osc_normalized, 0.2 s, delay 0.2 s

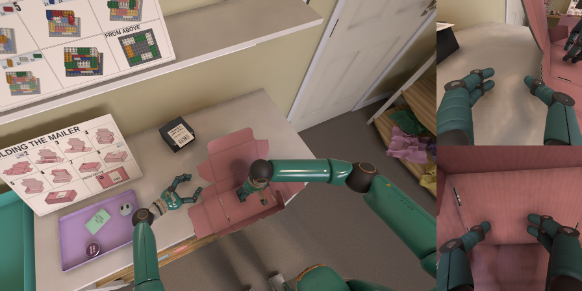R 481 -25 19, 0 0 -100, 2 100 0, 62, tips 0 -41 145, 12 39 146, -12 38 146. L 611 178 30, 33 -88 -35, -94 -35 1, 50, tips 0 34 145, 12 -33 147, -12 -33 146. Base. Camera 285 199 891, 45 -19 -87, -41 -91 -1

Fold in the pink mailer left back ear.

[0.000, 0.000, 0.000, 0.000, 0.000, 0.000, -0.04, 0.000, 0.000, 0.000, 0.000, 0.006, 0.002, 0.000, 0.008, 0.006, 0.008, 0.003, 0.003, 0.000, 0.000, 0.000, 0.21, 0.000, 0.000, 0.000, 0.000, 0.000, 0.000, 0.000, 0.000, 0.000, 0.000, 0.000, 0.000]
